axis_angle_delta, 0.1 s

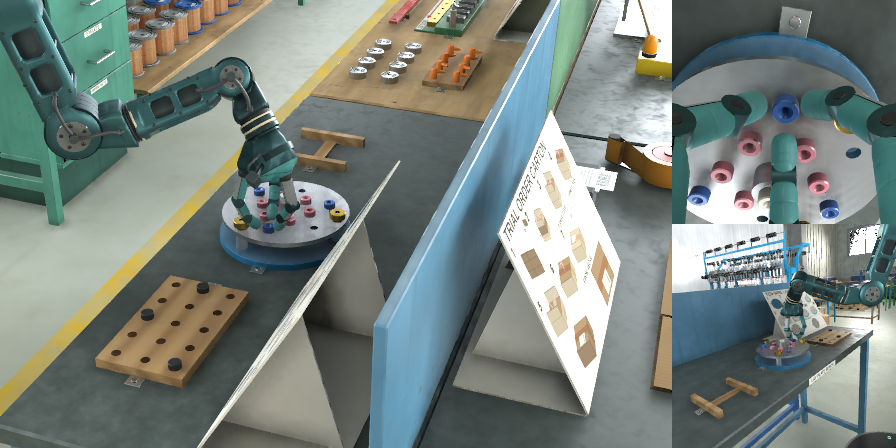R 448 -152 77, 0 0 -100, -40 92 0, 27, tips 0 -22 152, 19 11 152, -19 11 152. Base. Camera -131 -1537 940, 39 77 -50, 89 -45 1

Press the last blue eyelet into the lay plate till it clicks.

position: 0.0 0.1 0.4; gripper: 1.9; thumb: 0.0 0.3 0.0; index: -0.3 -0.3 0.0; middle: 0.3 -0.3 0.0
base: 0.0 0.0 0.0
